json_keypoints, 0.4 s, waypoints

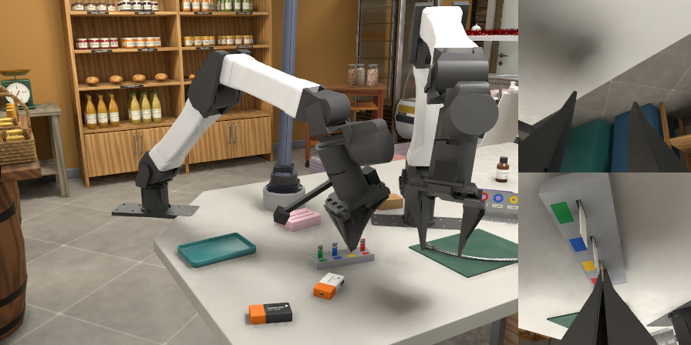R 270 157 30, -19 39 -90, -89 -46 -1, 0. L 399 287 92, 36 -15 -92, 33 94 -2, 48. Camera 1107 150 397, -95 -18 -27, -18 98 -2
{"right": {"points": [293.2, 111.0, 138.2, 279.2, 161.9, 29.9, 261.5, 152.6, 29.7]}, "left": {"points": [355.8, 305.0, 202.9, 410.5, 319.6, 91.7, 387.9, 255.1, 93.2]}}

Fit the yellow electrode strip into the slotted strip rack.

{"right": {"points": [293.2, 111.0, 138.2, 288.1, 166.5, 30.0, 252.7, 148.0, 29.6]}, "left": {"points": [355.5, 305.1, 202.3, 410.1, 319.7, 91.1, 387.5, 255.3, 92.5]}}
